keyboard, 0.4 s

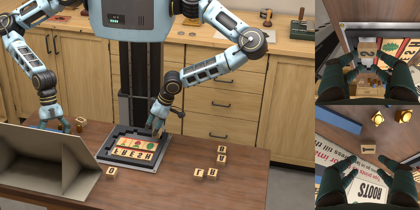R -373 920 1287, 14 94 -31, 91 0 41, 46, tips 19 -31 131, 19 31 131, -19 31 131, -19 -31 131. L -15 918 1359, -33 94 10, -28 0 -96, 35, tips 19 25 131, 19 -26 131, -19 -15 129, -19 15 129. Base. Camera 991, 0 51 86, 100 0 0

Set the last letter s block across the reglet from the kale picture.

L> a1 f16 l1 x15 thumb 0 5 1 index 0 -6 2 middle 0 -7 2 ring 0 6 1
